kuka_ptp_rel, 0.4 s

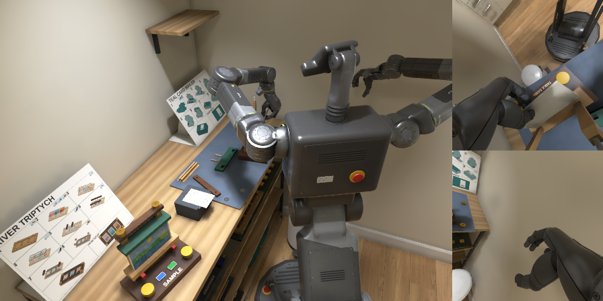R joints -18 115 23 124 74 -38 50, 459 -293 1177, 25 6 -97, 95 20 26, 57, tips 15 11 124, 24 83 125, 7 83 125, -10 40 66, -21 39 60. L joints 108 22 -118 77 118 -67 -72, 527 127 1043, 30 40 -87, 37 79 49, 0, tips 15 -39 124, 23 -54 125, 7 -54 125, -10 -43 56, -22 -42 51. Torso joints 373. Base. Camera -832 349 1860, 80 -1 -59, -6 -100 -7

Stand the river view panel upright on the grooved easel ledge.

R: PTP_REL {A1 -0.13, A2 0.17, A3 0.10, A4 0.00, A5 -0.06, A6 0.02, A7 0.19}
L: PTP_REL {A1 -2.38, A2 3.17, A3 3.23, A4 -2.81, A5 3.90, A6 -1.55, A7 -5.33}
